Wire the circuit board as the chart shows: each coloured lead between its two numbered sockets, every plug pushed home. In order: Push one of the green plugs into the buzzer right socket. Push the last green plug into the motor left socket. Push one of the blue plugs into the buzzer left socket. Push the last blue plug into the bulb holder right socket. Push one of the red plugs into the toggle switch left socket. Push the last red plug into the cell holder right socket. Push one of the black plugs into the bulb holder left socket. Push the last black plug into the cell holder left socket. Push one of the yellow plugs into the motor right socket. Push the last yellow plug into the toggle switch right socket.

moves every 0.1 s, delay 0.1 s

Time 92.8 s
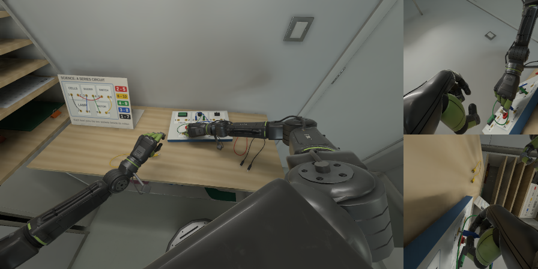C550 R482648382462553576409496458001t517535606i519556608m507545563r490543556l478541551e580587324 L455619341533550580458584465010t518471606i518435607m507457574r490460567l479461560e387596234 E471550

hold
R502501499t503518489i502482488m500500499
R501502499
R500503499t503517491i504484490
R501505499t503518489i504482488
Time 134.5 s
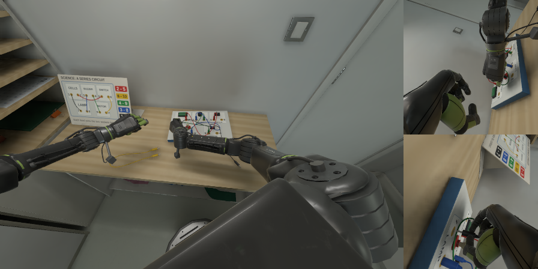C550 R471646389539551577411500545001t518535606i519556608m507545565r490542557l478542552e546608319 L427619364521565573418553477010t518471606i518435607m507457574r490460567l479461560e391561261 E471550

R498497496
R499495489e501499501
R502493486
R504492486
R505494489
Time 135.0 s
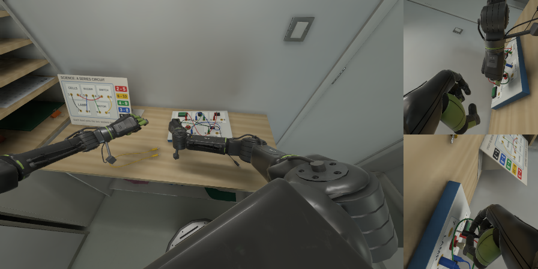C550 R471644384539551577411500545001t518535606i519556608m507545565r490542557l478542552e548608319 L427619364521565573418553477010t518471606i518435607m507457574r490460567l479461560e391561261 E471550

R504496493
hold
hold
hold
hold
R501501499500500503500
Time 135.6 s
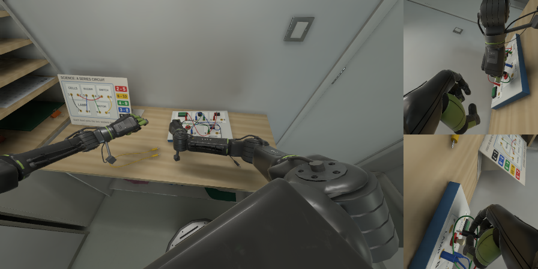C550 R472643382539551577411500545001t518535606i519556608m507545565r490542557l478542552e549608319 L427619364521565573418553477010t518471606i518435607m507457574r490460567l479461560e391561261 E471550

R502504499501500506500
R502505499
R501505499
R500504499
R500504499
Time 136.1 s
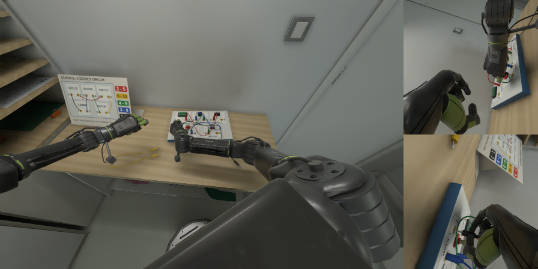C550 R472646382536552577411495545001t518535606i519556608m507545565r490542557l478542552e550609318 L427619364521565573418553477010t518471606i518435607m507457574r490460567l479461560e391561261 E471550

R500503499
R500501498
R500500498
hold
hold
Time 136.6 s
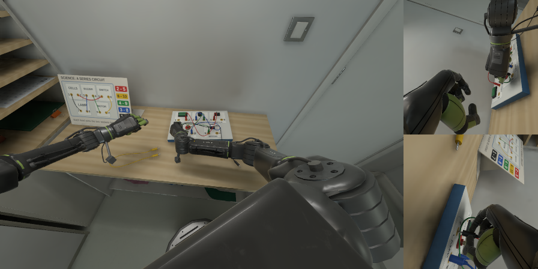C550 R472647382536552577411495545001t517535606i519556608m507545565r490542557l478542552e550610317 L427619364521565573418553477010t518471606i518435607m507457574r490460567l479461560e391561261 E471550

hold
R501500499t501506498i501494497r500500501
Rt501510496i501490495
R501501499t502515492i503486491
R501502499t502517491i503484490m500500499r500500499
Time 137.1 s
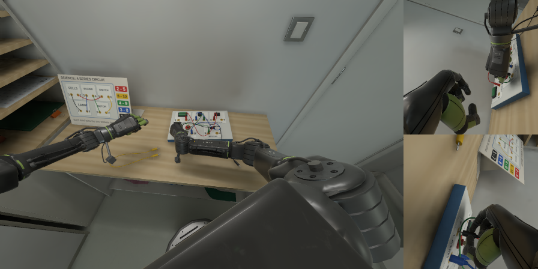C550 R472647382536552577411495545000t517535606i518556608m507545565r490542558l478542552e550610317 L427619364521565573418553477010t518471606i518435607m507457574r490460567l479461560e391561261 E471550

R501503499t503519489i504482488l500500499
R501505499r500501498
R501507499m500500499
R501507499
R502508498
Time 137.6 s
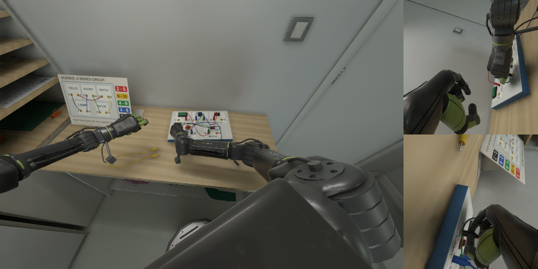C550 R472649383536552577411495545000t516536606i518557609m507545563r490543556l478541551e549611317 L427619364521565573418553477010t518471606i518435607m507457574r490460567l479461560e391561262 E471550

R502509498
R502510498499500500500
R502511498
R502511498
R502511498
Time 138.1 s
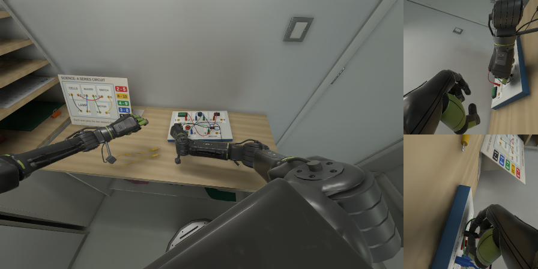C550 R472650383536552577411494545000t515536606i518557609m507545563r490543556l478541551e549611317 L427619364521565573418553477010t518471606i518435607m507457574r490460567l479461560e391561262 E471550

R501509498
hold
hold
hold
R501504498
R501500498
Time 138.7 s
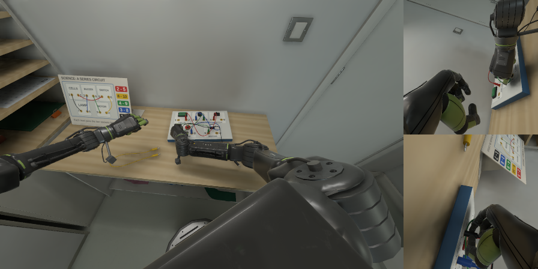C550 R471651383536552577411494545000t514536606i518557609m507545563r490543556l478541551e549611317 L427619364521565573418553477010t518471606i518435607m507457574r490460567l479461560e391561262 E471550

Rt505512493i503488491m500500502r500499501l500499501
R501500498t503501499i500500497m500499507r500498506l501499503
R501500498t502492502i499509499l501498507
Rt502490502i499511499
Rt502489502i499510500m500500502r500500502
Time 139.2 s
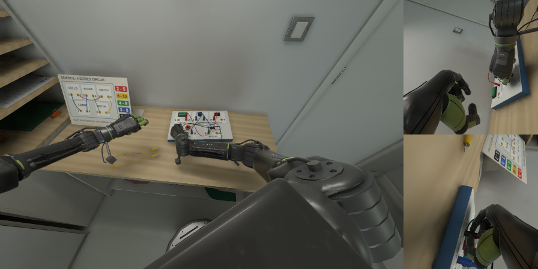C550 R472651382536553577411495545008t517530607i518563607m507544570r490541562l479539557e549611316 L427619364521565573418553477010t518471606i518435607m507457574r490460567l479461560e391561261 E471550

Rt500496499i499504500m500500505r500500502l500500502
Rr500500502l500500502
R500496498r500500502
R499487494501498502500
R497477489502496505500r500499501e511495504
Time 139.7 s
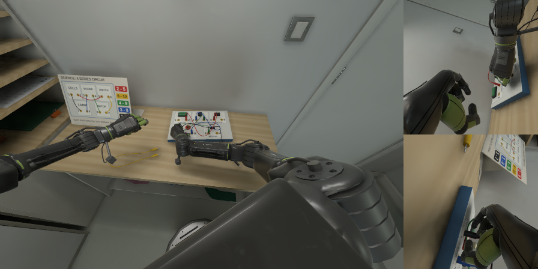C550 R472649381534553578410494544014t517526606i517568607m507543575r490541565l478539560e551611316 L427619364521565573418553477010t518471606i518435607m507457574r490460567l479461560e391561261 E471550

R497468484502493510500r500499501
R498462480503490515500
R502462478502485522500
R505464477499481528500
R508468475495479531500
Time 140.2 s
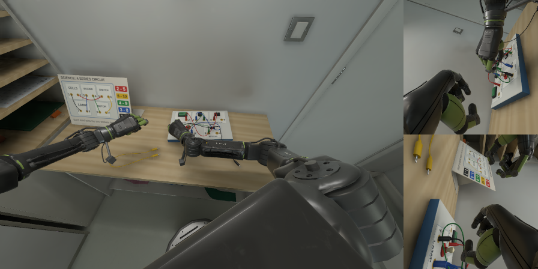C550 R470633372504556583409468526014t517526606i517568607m507544575r490540566l478539560e563608316 L427619364521565573418553477010t518471606i518435607m507457574r490460567l479461560e391561261 E471550

R508473474491479531500
R508477474485479528500
R508478473481478525500 L500499499
R509479472477478522500
R509481472474479518500
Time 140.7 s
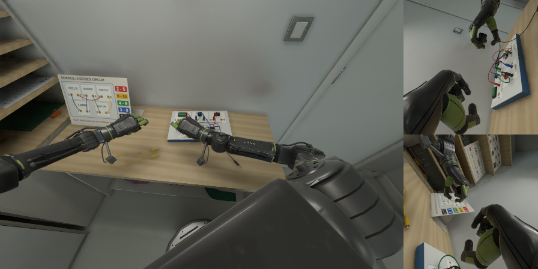C550 R472620357445561557430429508014t517526606i517568607m507544575r490540566l478539560e587603307 L427619364521565573418553477010t518471606i518435607m507457574r490460567l479461560e391561261 E471550

R508480472472480513500
R507479472471481508500t500503500i500497500
R506479473473483504500t501504499i501496499m500500499l500500499
R506481476477485500500t500503500i500497500m499500500l501500500e508464518
R505483480482487498500t501505498i501495498m500500498r500500499l501500499
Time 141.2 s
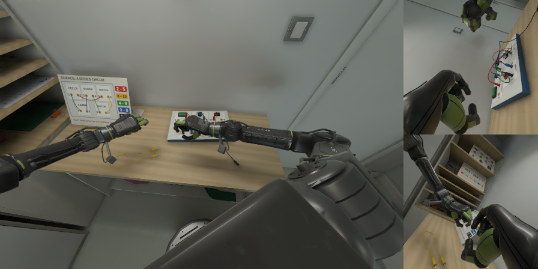C550 R475609340424564501438426524010t517529606i518565607m507544574r490540566l478539559e597589310 L427619364521565573418553477010t518471606i518435607m507457574r490460567l479461560e391561261 E471550

R504486484486490497500t500500501i500500501m499500500r500500501l501500500
R503490488490493497500t500503499i500496499m500500499r500500499l500500499
R502493492494496497500t500498501i500502501m500500501r500500501l500500501
hold
hold
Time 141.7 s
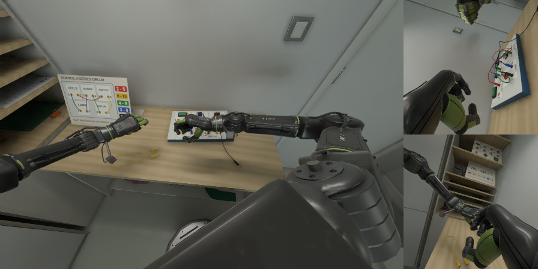C550 R477604333428566478430435529006t518531605i518563607m506543573r490540566l479539559e598576315 L427619364521565573418553477010t518471606i518435607m507457574r490460567l479461560e391561261 E471550

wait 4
R499500498
hold
hold
hold
B500500498
B500500492
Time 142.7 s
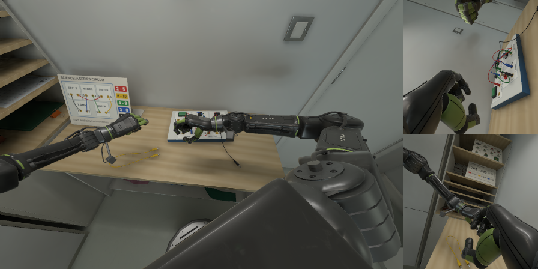C550 R477604333428566478430435529009t518530606i518564607m506543574r490540566l479539560e598576315 L427619364521565573418553477010t518471606i518435607m507457574r490460567l479461560e391561261 E471550

B500499483
B500498474
B500498465
B500498457
B500497449
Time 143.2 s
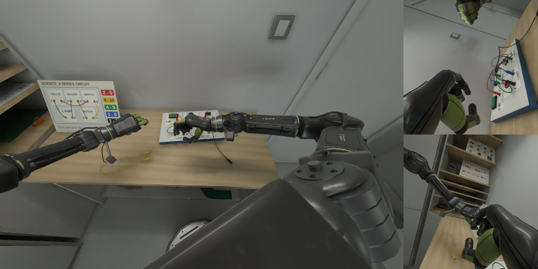C550 R477604333428566478430435529009t518530606i518564607m506543574r490540566l479539560e598576315 L427619364521565573418553477010t518471606i518435607m507457574r490460567l479461560e391561261 E471550

B500497442
B500497436
B500497430
B500496426
B500496423
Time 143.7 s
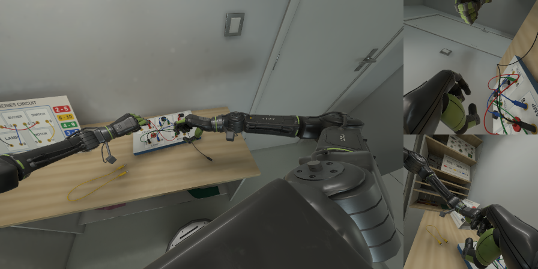C550 R477604333428566478430435529009t518530606i518564607m506543574r490540566l479539560e598576315 L427619364521565573418553477010t518471606i518435607m507457574r490460567l479461560e391561261 E471550

B499496420
B499496418
B500495417
B500495418
R500499499 B500496419
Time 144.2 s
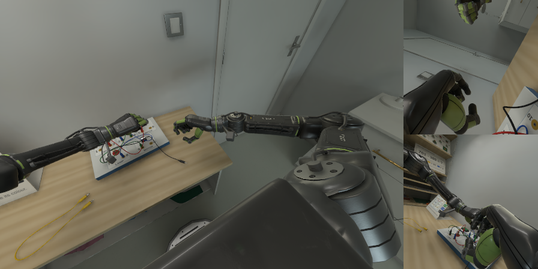C550 R477604333428566478430435529009t518530606i518564607m506543574r490540566l479539560e598576315 L427619364521565573418553477010t518471606i518435607m507457574r490460567l479461560e391561261 E471550

B500496422
B500496425
B500496430
B500497435
B500497442
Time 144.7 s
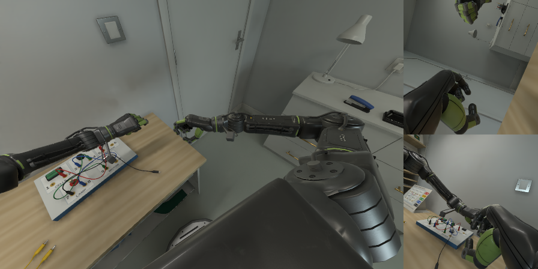C550 R477604333428566478430434529009t518530606i518564607m506543574r490540566l479539560e598576315 L427619364521565573418553477010t518471606i518435607m507457574r490460567l479461560e391561261 E471550

B499497448
B499498455
B500498464
B500499473
B500499482
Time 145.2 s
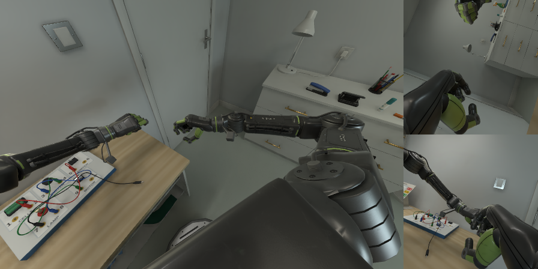C550 R477604333428566478430434529009t518530606i518564607m506543574r490540566l479539560e598576315 L427619364521565573418552477010t518471606i518435607m507457574r490460567l479461560e391561261 E471550

B500500490
hold
hold
hold
R500499499
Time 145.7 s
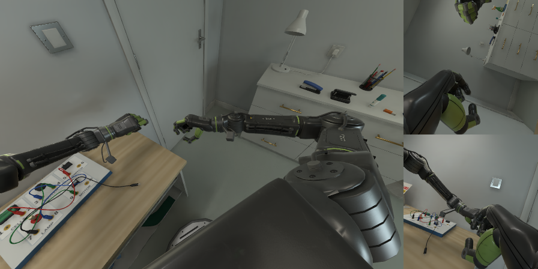C550 R477604333428566478430435529009t518530606i518564607m506543574r490540566l479539560e598576315 L427619364521565573418553477010t518471606i518435607m507457574r490460567l479461560e391561261 E471550

hold
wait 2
E508500
E529500
E560500
E594500
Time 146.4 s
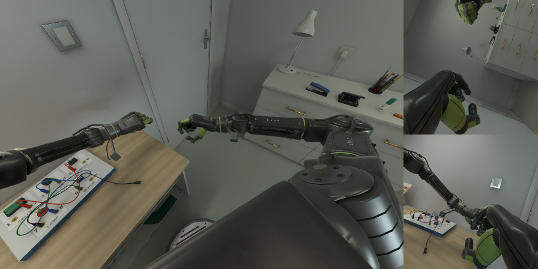C550 R487604335427566485434435536009t518530606i518564607m506543574r490540566l479539560e606576305 L441619370528565571416553486010t518471606i518435607m507457574r490460567l479461560e395561272 E476550

E622500
E641500
E649500
E645500
E630500
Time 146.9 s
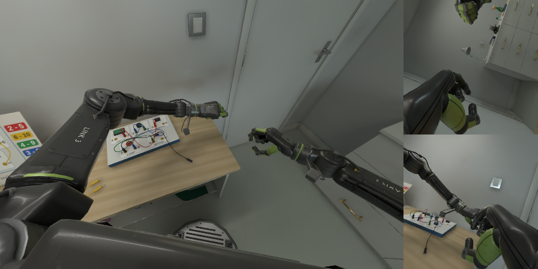C550 R552604321432566532468435569009t518530606i518564607m506543574r490540566l479539560e629576226 L536619378565565540424553539010t518471606i518435607m507457574r490460567l479461560e440561326 E513550

E604500
E570500
hold
hold
hold
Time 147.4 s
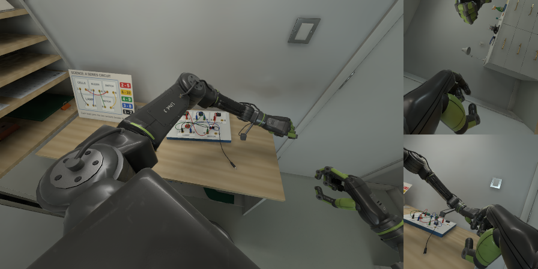C550 R586604289453566558502435576009t518530606i518564607m506543574r490540566l479539560e614576170 L596619347576565507449553568010t518471606i518435607m507457574r490460567l479461560e488561343 E539550

hold
hold
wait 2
R491501506501500497500 L491501499493498501500
R483504513503500495500 L484504498486497502500
R475506521504500493500 L476507497480495503500
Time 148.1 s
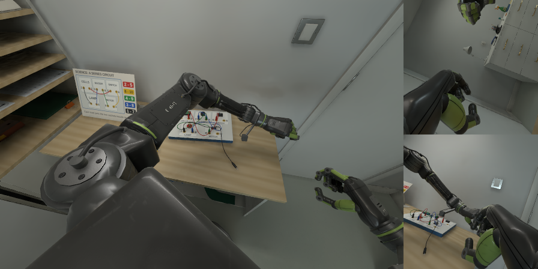C550 R583605291456567560500433574009t518530606i518564607m506543574r490540566l479539560e613578171 L594620345575566502447558562010t518471606i518435607m507457574r490460567l479461560e486562344 E540550

R470508526505500491500 L472508496475493505500
R465509530505500489500 L466510495472492509500
R462511532505501489500 L462510494471491511500
R460511534504501489500 L459509494472490513500
R461511533504500489500 L458510494474489515500
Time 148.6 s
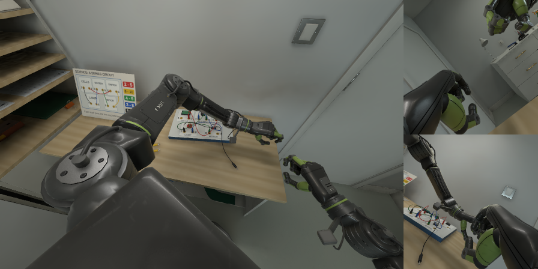C550 R566611307469568566488428568009t518530606i518564607m506543574r490540566l479539560e615587191 L576626341565573478430569519010t518471606i518435607m507457574r490460567l479461560e471563347 E540550

R465510530503500490500 L457509493476489517500e462494504
R470509525502500492500 L456510492477488519500e461493502
R476507520502500493500 L456510492480488520500e464490500
R481505515501500495500e495502527 L456512492482488521500e470485499
R487504510500500497500 L456515492485487522500
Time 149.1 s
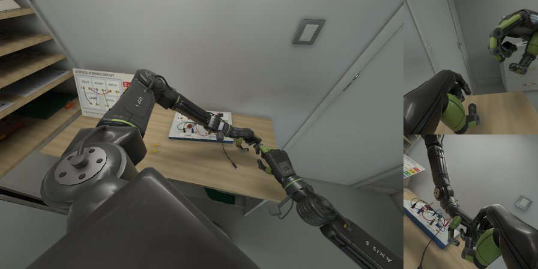C550 R553617320478569569477428565009t518530606i518564607m506543574r490540566l479539560e613592208 L555632337548578460412544480010t518471606i518435607m507457574r490460567l479461560e454561348 E540550

R492501506501500498500 L458519491487487522500
R497499502 L464522492490489520500
R500500499500501499500 L472526494493491517500
L482526496496494512500
L490524497498496507500
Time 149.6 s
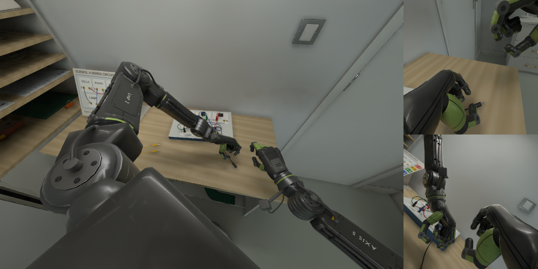C550 R550617323481569569475428565009t518530606i518564607m506543574r490540566l479539560e612592214 L534646334528583452411504454010t518471606i518435607m507457574r490460567l479461560e445556347 E540550

L496518498500498504500
L499512498500499502500
L500505499
hold
hold
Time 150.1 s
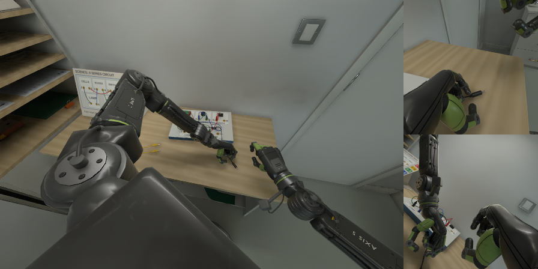C550 R550617323481569569475428565009t518530606i518564607m506543574r490540566l479539560e612592214 L533652334526584452412500452010t518471606i518435607m507457574r490460567l479461560e445560347 E540550

hold
hold
L501499498
R501499498 L502499498
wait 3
L508503498500499500500
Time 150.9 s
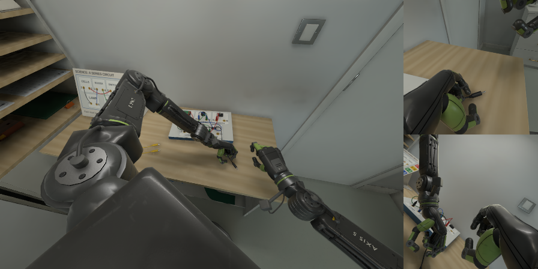C550 R550617323481569569475428565009t518530606i518564607m506543574r490540566l479539560e612592214 L534652334526584452412500452010t518471606i518435607m507457574r490460567l479461560e445561347 E540550

L516507497501498500500
L519513496501497501500
L518516497501497501500
L511516497500498500500
L503514498
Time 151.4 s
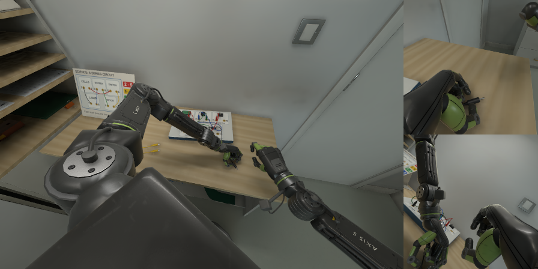C550 R550617322481569569476428565009t518530606i518564607m506543574r490540566l479539560e612592214 L542659332527584453414499449010t518471606i518435607m507457574r490460567l479461560e448572345 E540550

L500511499
L500507499t500495500i500505500
hold
hold
Li501505500
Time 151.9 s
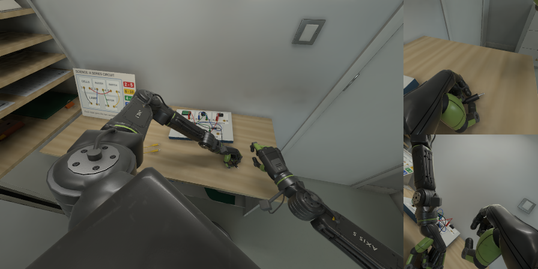C550 R550617323481569569475428565009t518530606i518564607m506543574r490540566l479539560e612592214 L542662333528584454414501448003t518466606i518440608m507457574r490460566l479461560e449576345 E540550

hold
Lt500501500i501505500
Lt500499499i500502499r500499500l500500499
Lt500495497i500505497m500500497r500499498l500500498
L498503498t500491496i501508496r500500497l500500497
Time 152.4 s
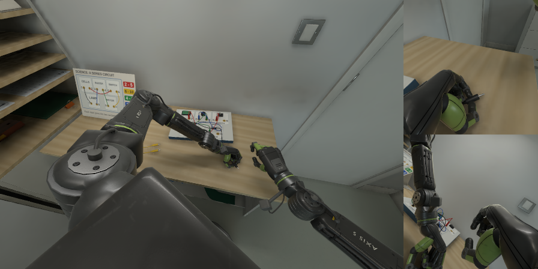C550 R550617323481569569475428565009t518530606i518564607m506543574r490540566l479539560e612592214 L542662333528584454414501448002t518466606i519443608m507457574r490460565l479461559e448576345 E540550

Lm500500497r500500497
Lm500500497r500500497l501499497
Lm500500497r500500497
Lm500500497r500500497l501499498
Lm500500497r500500497l500500498
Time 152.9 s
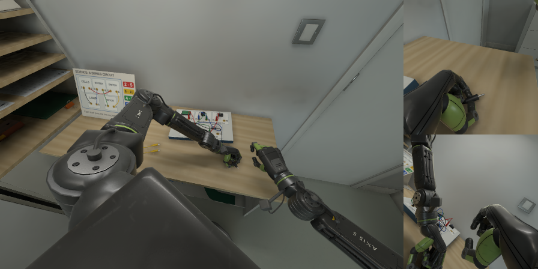C550 R550617323481569569475428565009t518530606i518564607m506543574r490540566l479539560e612592214 L542662333528584454414501449000t517465606i519444607m507457568r490460561l479460555e449575345 E540550

L498502497
L497496498500500500500m500500497r500499497l500500498
L497488498500500498500
L497476501501501495500t501494497i501506497m500500497r500499498l500499498
L495465504502502494500t501496499i501504498m500499498r500499498
L492453508504502491500t501497499r500499499l500499499
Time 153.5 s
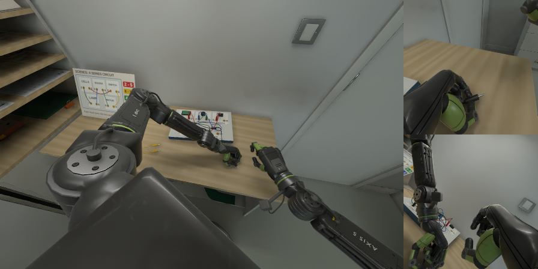C550 R550617322481569569475428565009t518530606i518564607m506543574r490540566l479539560e612592214 L541656334531583455414505449000t517465606i519444608m507457564r490459557l479459552e443570345 E540550

L488445511505502488500m500499500
L485443514507502487500t500496498m500500501r499499501l500500501
L483445516508503487500t501495498r499499500
L482447517509503488500t501494497i501505497m500499500l501500500
L481449519510503488500t501493497i501506497m500499499r500499499l500500499e470478486
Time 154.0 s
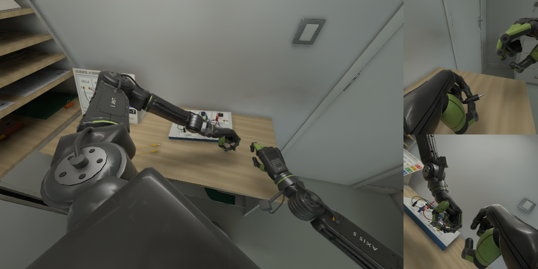C550 R550617323481569569475428565009t518530606i518564607m506543574r490540566l479539560e612592214 L534627342547580464416530455001t518466606i519443608m507456564r490458557l478459552e427554341 E540550

L478452522513502487500i501507496e463491480
L474456526516502486500t501492496i501508496e462503478
L471462528519502487500e465507477
L469469531521502489500e473508478
L467476534524501491500
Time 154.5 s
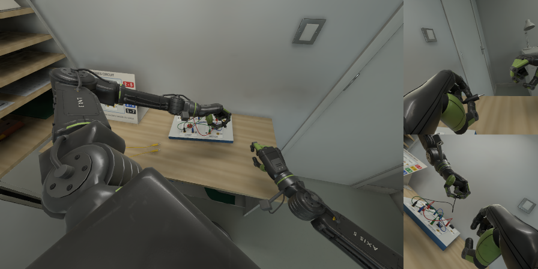C550 R550617323481569569475428565009t518530606i518564607m506543574r490540566l479539560e613592214 L521603356565575484425559472001t518465606i519444608m507455563r490457556l478459551e408553329 E540550

L466482535526501492500
L465489534526501495500
L465494535527500498500
L466499534528499500500t500494497i501506496m500500499r500500499l501499500
L466504534528498503500t500496499i501504498
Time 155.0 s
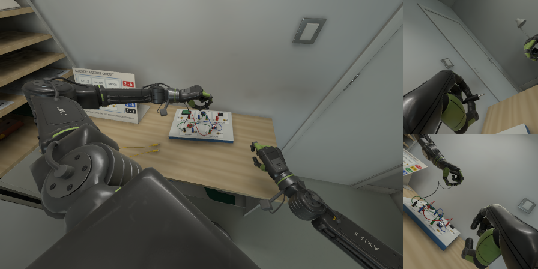C550 R550617323481569569475428565009t518530606i518564607m506543574r490540566l479539560e613591214 L504596375571568515430572502001t518465606i519444608m507455563r490457556l478459551e402555323 E540550

L466508534527498506500t500497499m500500501r500500501l501500500
L467512533526497509500m500501502l500501501
L468518531524497511500i501504498r500501501
L469524531523497513500r500501501
L471530528520497514500
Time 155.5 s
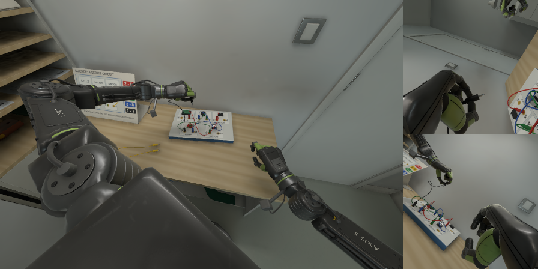C550 R550617323481569569475428565009t518530606i518564607m506543574r490540566l479539560e613591214 L484603397560560553420551533001t517466606i519444608m507456564r490458557l478459552e402555323 E540550

L474535526518496514500t501496498i500504498l501500501
L476541524516496514500t501495498r500499500l501500500
L477545521514496515500t501496498
L481543517512496514500t501495498i501505498r500499499
L486538512510497512500t501494497i501505497m500499499l500499499
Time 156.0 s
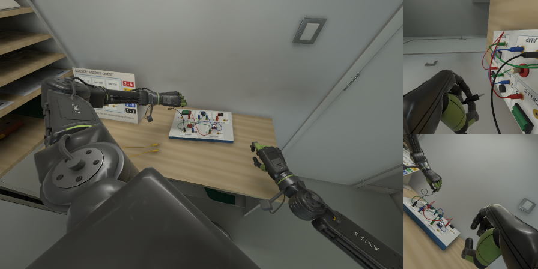C550 R550617322481570569475428565009t518530606i518564607m506543574r490540566l479539560e613591214 L469625411541554574409517538001t518466606i519444608m507456564r490457558l479459552e409558330 E540550

L491532507507498510500t500493497i501506497r500500499
L495525504505498507500i501507496r500500499
L498517501503498505500i501506497m500500499
L499511499t501496498i501504498
L500504499501499501500t501496499m500501500
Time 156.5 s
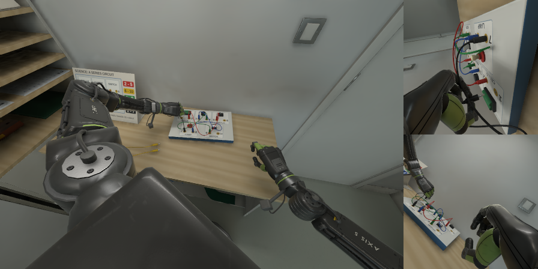C550 R550617322481569569475428565009t518530606i518564607m506543574r490540566l479539560e613591214 L465640415530552580406501535001t517465606i519444608m507455563r490457556l478458551e414562333 E540550

Lm500501501r500500501l501501501
Lm500500502
Lr500501501
hold
hold
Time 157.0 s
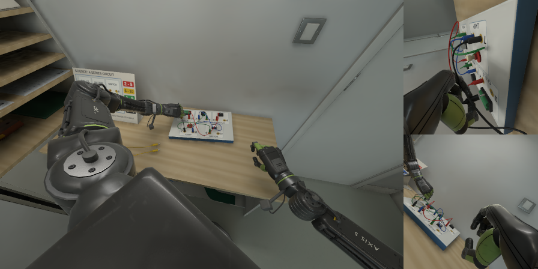C550 R550617322481569569475428565009t518530606i518564607m506543574r490540566l479539560e613591214 L465640415530551581406500535002t517466607i519444608m507455565r490458558l479459552e414562333 E540550

L502502502499500499500
L504505505499500498500
L505506505499500498500
L503506503
L502505500500500499500
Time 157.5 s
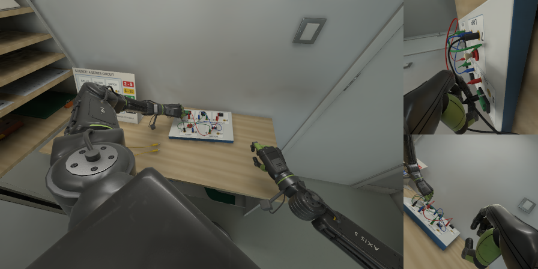C550 R550617322481570569475428565009t518530606i518564607m506543574r490540566l479539560e613591214 L467643417531552580406503535002t517466607i519444608m507455565r490458558l479459552e419565336 E540550

L500504499
L500503499
L500504498
L500502497
L499500495t501495498
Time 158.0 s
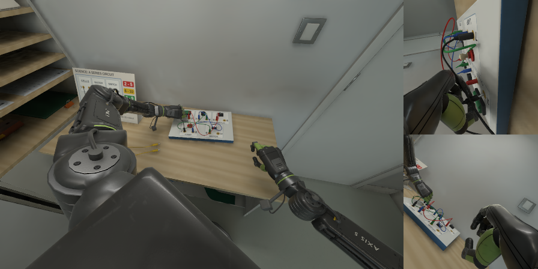C550 R550617322481569569475428565009t518530606i518564607m506543574r490540566l479539560e613591214 L467646417531551580406504535002t517466607i519444608m507455565r490458558l479459552e420567336 E540550

L498500495i500505498
L498501495t502494497i501506497m500500499r500499499l500499499
Lt501493497m500500498
Lt502492496i502507496
Lt502491496i502508496r499500499
